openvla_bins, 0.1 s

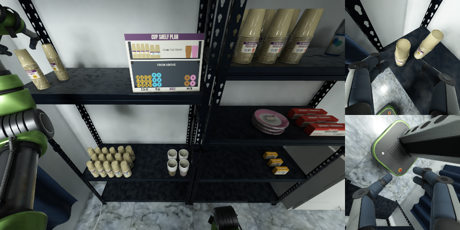R 176 608 611, -29 94 18, -50 2 -87, 44, tips 0 -31 145, 12 30 147, -12 30 146. L -572 -251 489, -54 26 80, 65 -48 59, 56, tips 0 37 145, 12 -36 147, -12 -36 146. Base. Head 0 38. Camera 1597, 0 -79 -62

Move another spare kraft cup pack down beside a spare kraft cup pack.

128 128 128 128 128 128 88 128 128 128 128 128 128 128 128 128 128 126 128 128 128 128 113 128 128 128 128 128 128 128 128 128 128 128 128 128 128
